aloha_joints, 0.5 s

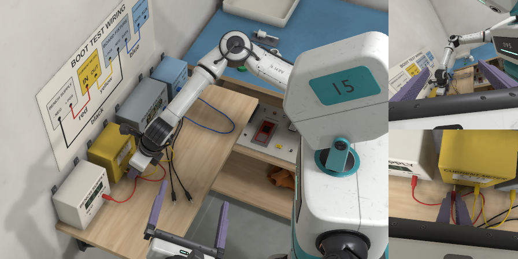R joints 110 23 -125 87 -94 61 84, 604 -167 46, 37 -12 -92, -32 -95 0, 12. L joints 48 42 0 107 -49 84 -48, 378 145 402, -5 -100 -7, -95 7 -32, 128. Torso joints 336. Camera 279 835 1427, 9 -65 -75, -99 -12 -1
[0.832, 0.727, 0.005, 1.871, -0.853, 1.464, -0.834, 1.00, 1.922, 0.399, -2.181, 1.518, -1.634, 1.060, 1.470, 0.09, 0.336]

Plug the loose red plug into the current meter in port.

[0.832, 0.727, 0.006, 1.872, -0.853, 1.463, -0.834, 1.00, 1.906, 0.392, -2.174, 1.466, -1.621, 1.058, 1.427, 0.00, 0.336]
